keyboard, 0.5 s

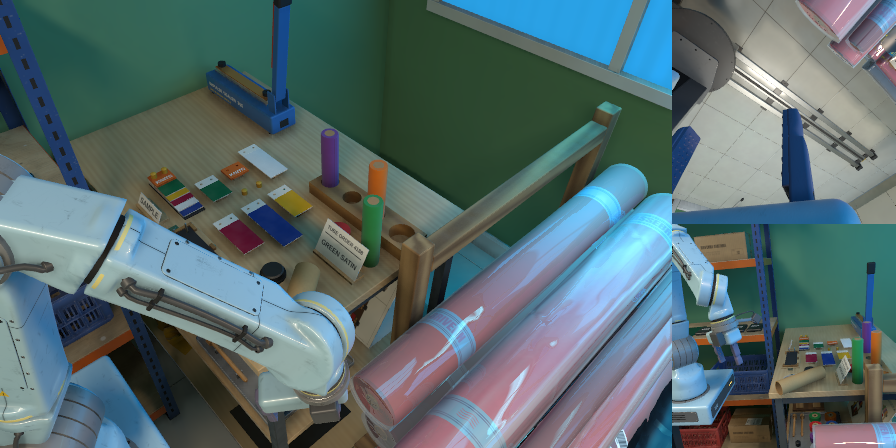R -8 677 359, 12 98 14, 99 -13 8, 72. Base. Camera 917, 0 69 72, 100 0 0

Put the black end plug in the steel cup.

B -1 56 0.0
